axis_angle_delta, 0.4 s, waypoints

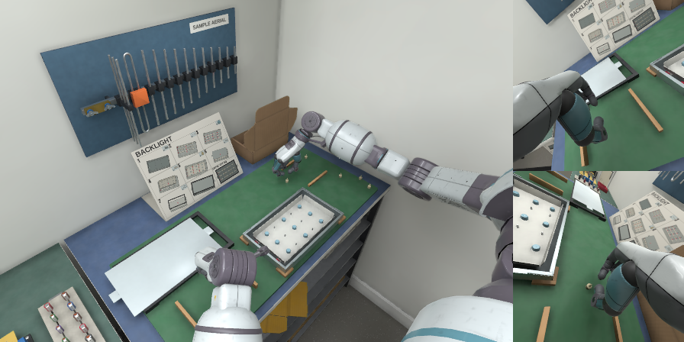R 772 -367 894, 0 0 -100, 42 91 0, 5, tips 24 40 133, 27 75 135, 8 54 93. L 575 183 950, 0 -1 -100, -100 1 0, 16, tips 24 -33 133, 26 -84 135, 8 -55 93. Base. Camera 162 448 1783, 52 -54 -65, -71 -70 1

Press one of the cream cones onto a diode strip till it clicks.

right position: -0.3 0.1 -0.3; gripper: 0.5; thumb: 0.0 0.0 0.0; index: 0.0 0.2 0.1; middle: 0.0 0.0 0.0
left position: 0.0 0.0 0.0; rotation: 0.78 -0.35 -0.52 0.2; gripper: 1.6; thumb: 0.0 0.0 0.0; index: 0.0 0.0 0.0; middle: 0.0 0.0 0.0
base: 0.0 0.0 0.0
